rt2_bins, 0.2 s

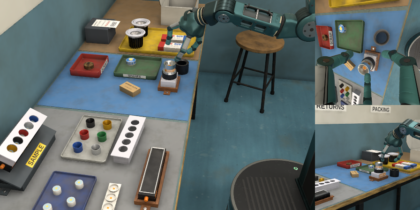R 520 -120 128, 39 -16 -91, -74 53 -41, 79, tips 0 -48 153, 42 24 153, -41 24 153. Base. Camera 574 1067 736, 2 -81 -59, -100 -2 0

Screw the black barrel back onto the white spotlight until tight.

0 112 107 116 125 116 125 117 128 128 128 128 128 128 128 128 128 128 128 128
